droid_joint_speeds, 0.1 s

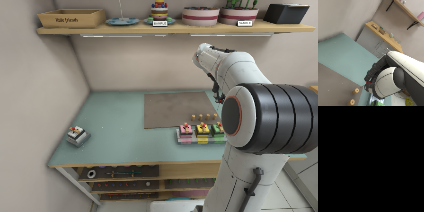R joints 6 10 94 -68 90 68, 589 -204 164, 0 -6 -100, -1 -100 6, 2, tips 22 54 177, 34 77 178, 9 77 179, -15 60 83, -31 58 75. Torso joints 326. Base. Camera 26 153 621, 75 -3 -66, -3 -100 0

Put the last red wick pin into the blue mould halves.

[0.12, -0.29, 0.03, 0.03, 0.11, -0.29, 1.00, 0.000, 0.000, 0.000, 0.000, 0.000, 0.000, 0.000, 0.000, 0.000, 0.000, 0.000, 0.000, 0.000, 0.000, 0.000, 0.000, 0.000, 0.000, 0.00]
